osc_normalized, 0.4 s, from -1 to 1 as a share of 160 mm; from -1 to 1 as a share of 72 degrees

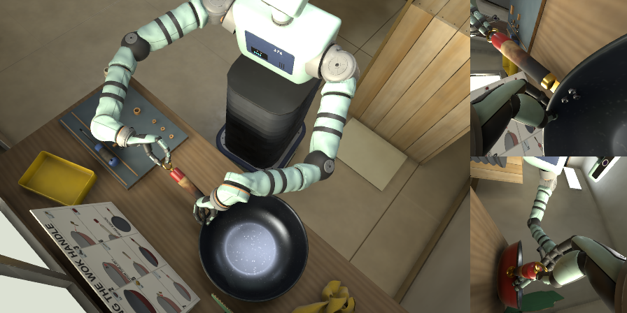R 638 -61 151, 26 82 -50, -64 54 55, 12, tips 13 27 105, 17 53 106, 4 50 106. L 701 139 82, 46 28 -84, -11 96 26, 0, tips 13 -34 103, 18 -43 105, 3 -43 103. Base. Camera 905 305 1070, -39 -20 -90, -55 83 6

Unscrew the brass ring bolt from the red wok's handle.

[0.011, 0.037, -0.025, -0.047, -0.481, 0.175, 1.00, 0.000, 0.029, -0.001, 0.000, -0.009, -0.002, 0.000, -0.028, 0.001, 0.000, 0.002, 0.000, 0.000, 0.000, 0.000, 0.99, 0.000, 0.000, 0.000, 0.000, 0.000, 0.000, 0.000, 0.000, 0.000, 0.000, 0.000, 0.000]
